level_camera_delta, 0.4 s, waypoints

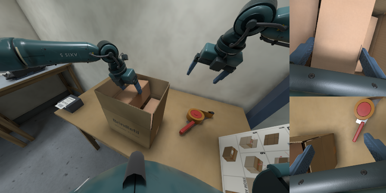R 242 201 362, -3 93 37, 92 17 -35, 100. L -66 297 390, 30 94 18, 87 -19 -46, 88. Base. Head -4 41. Camera 598, 0 66 75, 100 0 0

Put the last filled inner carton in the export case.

R501500500500500500500 L490530505500500500488 B500500500 E501499
